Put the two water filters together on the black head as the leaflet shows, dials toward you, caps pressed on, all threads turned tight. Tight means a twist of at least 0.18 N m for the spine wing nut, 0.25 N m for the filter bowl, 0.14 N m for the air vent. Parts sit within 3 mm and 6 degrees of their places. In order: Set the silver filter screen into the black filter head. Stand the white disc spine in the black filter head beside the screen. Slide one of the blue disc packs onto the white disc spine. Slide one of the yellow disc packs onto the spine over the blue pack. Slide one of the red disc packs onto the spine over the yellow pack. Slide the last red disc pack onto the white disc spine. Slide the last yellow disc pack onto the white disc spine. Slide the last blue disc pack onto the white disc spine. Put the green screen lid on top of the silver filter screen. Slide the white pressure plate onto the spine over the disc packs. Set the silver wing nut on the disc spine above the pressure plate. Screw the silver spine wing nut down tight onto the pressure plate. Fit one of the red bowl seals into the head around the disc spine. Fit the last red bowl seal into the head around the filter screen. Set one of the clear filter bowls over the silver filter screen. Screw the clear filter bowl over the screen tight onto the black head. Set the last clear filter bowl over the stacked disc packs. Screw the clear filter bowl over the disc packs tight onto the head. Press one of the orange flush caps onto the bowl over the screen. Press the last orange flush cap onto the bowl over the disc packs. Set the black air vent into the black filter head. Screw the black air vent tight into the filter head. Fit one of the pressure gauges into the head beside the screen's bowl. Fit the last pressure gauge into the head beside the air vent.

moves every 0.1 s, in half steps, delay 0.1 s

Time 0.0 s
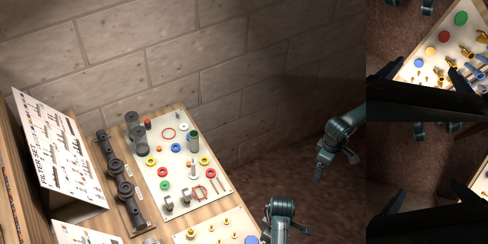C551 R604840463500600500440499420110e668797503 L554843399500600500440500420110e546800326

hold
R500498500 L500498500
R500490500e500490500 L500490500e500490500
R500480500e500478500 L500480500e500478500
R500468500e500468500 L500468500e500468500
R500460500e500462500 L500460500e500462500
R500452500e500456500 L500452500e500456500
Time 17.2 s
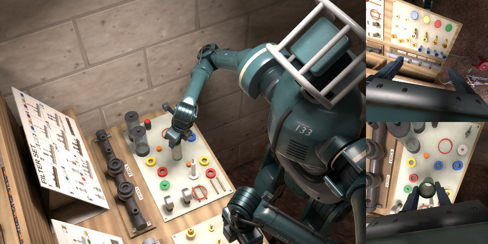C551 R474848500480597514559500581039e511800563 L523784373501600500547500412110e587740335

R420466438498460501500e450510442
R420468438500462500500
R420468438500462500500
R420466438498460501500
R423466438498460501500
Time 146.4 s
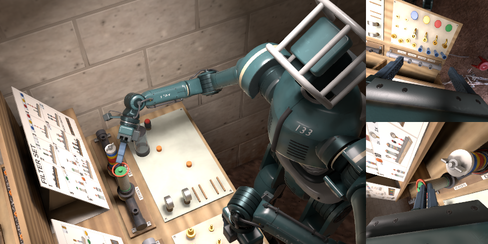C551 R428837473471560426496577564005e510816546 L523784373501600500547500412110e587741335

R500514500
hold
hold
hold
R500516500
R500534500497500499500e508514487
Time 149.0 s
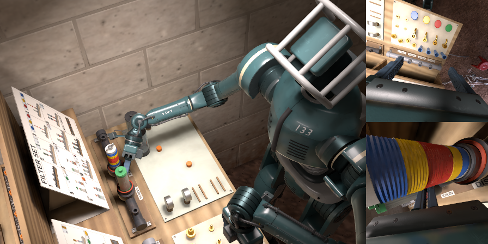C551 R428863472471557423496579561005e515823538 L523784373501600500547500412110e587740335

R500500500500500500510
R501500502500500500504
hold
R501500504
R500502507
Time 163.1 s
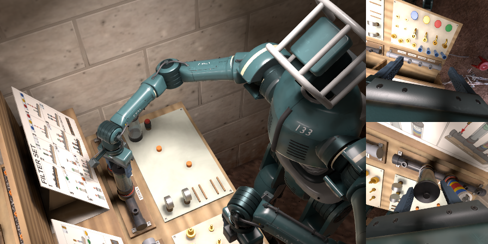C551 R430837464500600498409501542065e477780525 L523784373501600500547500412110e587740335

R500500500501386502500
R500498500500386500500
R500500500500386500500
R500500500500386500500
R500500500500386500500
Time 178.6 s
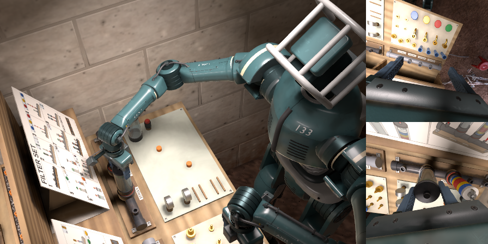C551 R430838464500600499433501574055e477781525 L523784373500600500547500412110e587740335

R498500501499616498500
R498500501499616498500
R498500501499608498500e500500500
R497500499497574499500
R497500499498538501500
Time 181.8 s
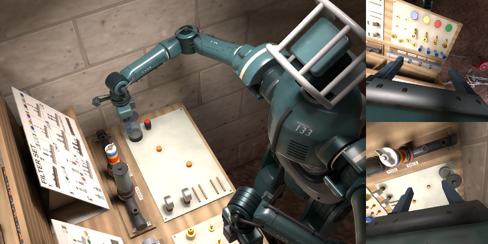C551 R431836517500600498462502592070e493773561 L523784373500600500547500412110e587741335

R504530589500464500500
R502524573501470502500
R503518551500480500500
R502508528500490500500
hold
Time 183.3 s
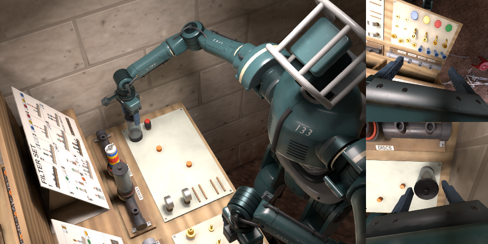C551 R432856538500600498437501578070e498774565 L523784373500600500547500412110e587741335

hold
hold
R500500500500500500483
hold
hold
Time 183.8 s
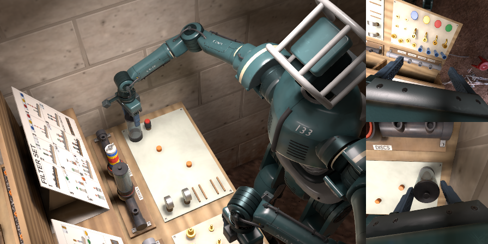C551 R432857538500600498437501578061e498775565 L523784373501600500547500412110e587741335

hold
hold
R500500500500500500497
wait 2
R498472497500496500500
R495444489500492500500
R490420466500480500500
R486416447500470500500
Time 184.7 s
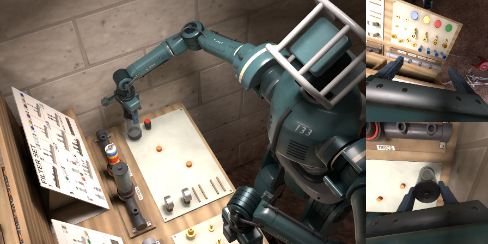C551 R431852537500600498435501576056e498774565 L523784373501600500547500412110e587741335

R479412435500464500500
R479412435500462500500
R480412434500462500500e470488469
R481412436500462500500
R480412437500462500500
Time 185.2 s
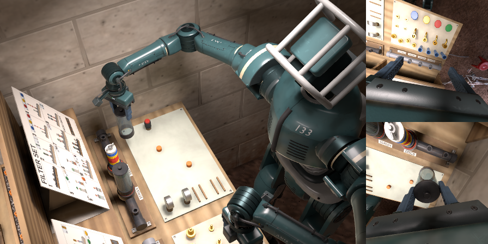C551 R427830521500600498415501552056e493772560 L523784373501600500547500412110e587740335

R479412435500462500500
R480412437500462500500
R481412436500462500500
R481414436500462500500
R480422437500464500500
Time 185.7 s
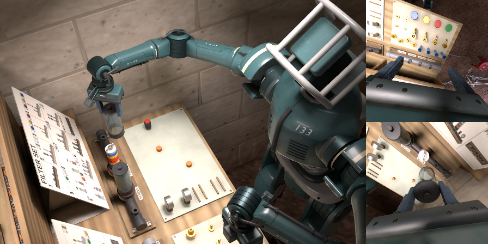C551 R422806505500600499402501520056e483767547 L523784373501600500547500412110e587740335

R481456438500466500500
R485498448500470500500
R490530471500482500500
R495542489498492501500
R500532500
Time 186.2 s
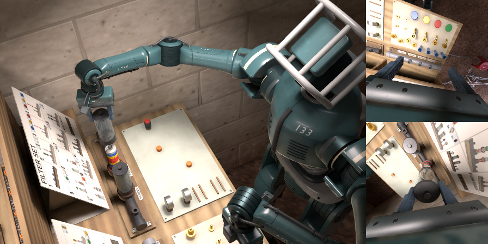C551 R418798491501600499400501492056e477764534 L523784372501600500547500412110e587740335

hold
R500500500
hold
R500504500
R500526500
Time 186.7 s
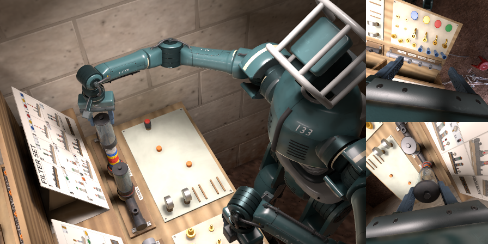C551 R418803491500600498400500492056e477766535 L523784373501600500547500412110e587740335

R499554498
R499578498
R500588500
R501592502
R500590500
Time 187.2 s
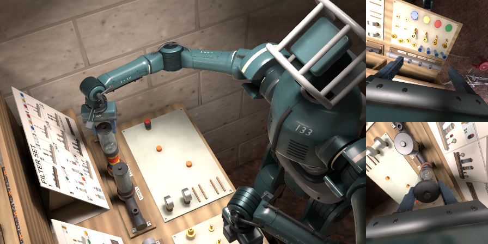C551 R418817491500600498400500492056e478772536 L523784373501600500547500412110e587740335

R502576499
R502554499
R500536500
R500524500
R500512500
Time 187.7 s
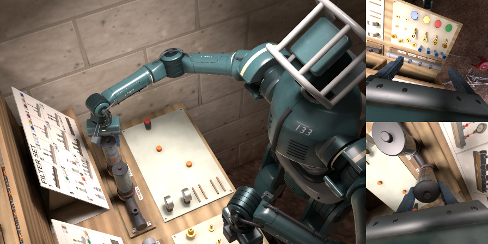C551 R418835490500600498400500492056e479778536 L523784373501600500547500412110e587740335

R500504500
hold
hold
R498502501500544500500
R498502501500586500500
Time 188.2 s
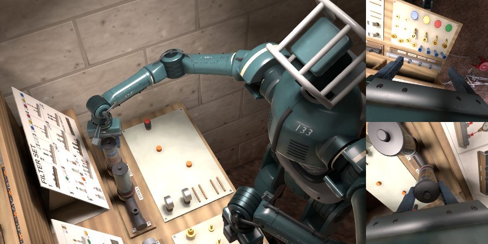C551 R418837490500600498400500494056e479779535 L523784372500600500547500412110e587740335

R498502501500608500500
R498502501500608500500
R498502501500610500500
R498502501500610500500
R498502501499608498500
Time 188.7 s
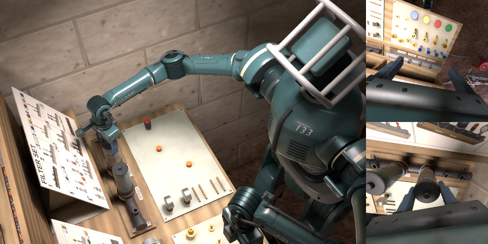C551 R418837490500600498437501577056e480780535 L523784372500600500547500412110e587740335

R497502502499608498500
R497500502499610498500
R497500502500610500500
R497500502500610500500
R497500502500610500500
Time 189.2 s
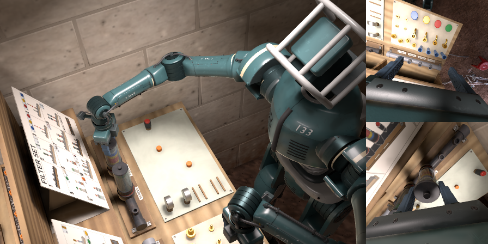C551 R418837490500600499527501596056e480781535 L523784372500600500547500412110e587740335

R497500502500612500500
R497500502499610498500
R498500504497610499500
R498500504500610500500
R498500504500610500500
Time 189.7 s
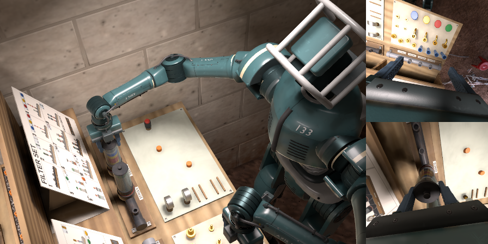C551 R418837490500600498595500532056e480783534 L523784372500600500547500412110e587740335

R498500504500610500500
R498500504500610500500
R498500504500602500500
R498500504500570500500
R498500504500534500500
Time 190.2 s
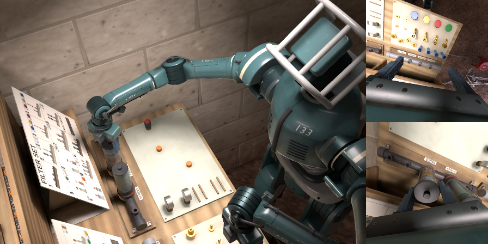C551 R418837490500600498583499444056e481785534 L523784372500600500547500412110e587740335

hold
hold
R498500504500456500509
R499500503500410500500
R499500503500388500500
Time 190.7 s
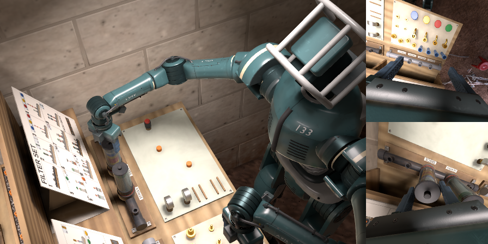C551 R418837491500600499589499455064e481785534 L523784373500600500547500412110e587740335

R500500500500384500500
R499498498500384500500
R501500497500384500500
R500500500501386502500
R501500502501386502500
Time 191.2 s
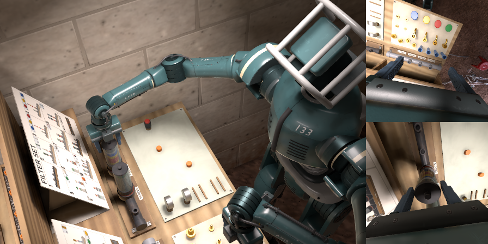C551 R418837490500600499585500553065e480783534 L523784373501600500547500412110e587740335

R500498500500386500500
R500500500500386500500
R500500500500384500500
R500500500500384500500
R500500500500384500500
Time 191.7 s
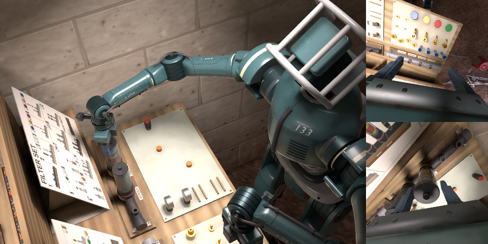C551 R418837491500600499499501600065e480781535 L523784373501600500547500412110e587740335

R500500500500386500500
R500500500500386500500
R500500500500386500500
R500500500500386500500
R500500500498386501500
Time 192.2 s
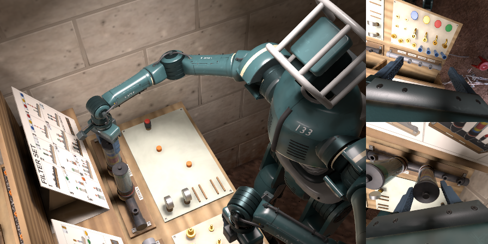C551 R418837491500600499414501551065e479779535 L523784373501600500547500412110e587740335

R500500500498384501500
R500500500500384500500
R502500499500384500500
R502500499500386500500
R500500500501386502500
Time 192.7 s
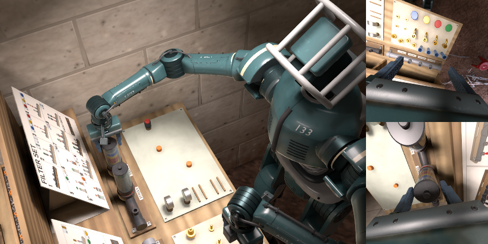C551 R418837490500600498412500452065e479778535 L523784373501600500547500412110e587740335

R498500501501386502500
R500500500500384500500
R500500500500384500500
R500500500500384500500
R500500500500392500488
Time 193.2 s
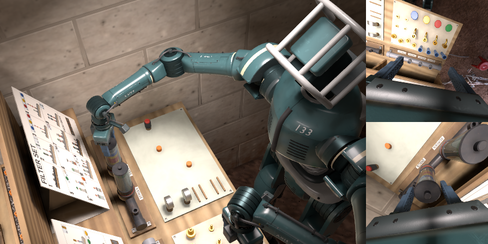C551 R418837490500600499495499400065e479777536 L523784373501600500547500412110e587740335

R500500500500428500500
R500500500500474500500
R499500503500536500500
R499500503500586500500
R499500503500612500500
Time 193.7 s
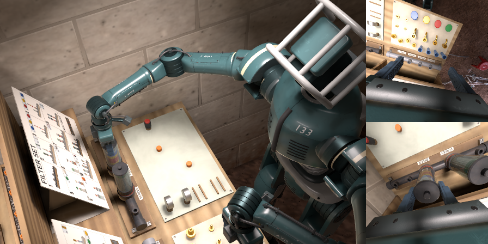C551 R418837490500600498519498402056e479777536 L523784372501600500547500412110e587740335

R499500503500618500500
R499500503500616500500
R499500503499616498500
R499500503499616498500
R499500503499618498500
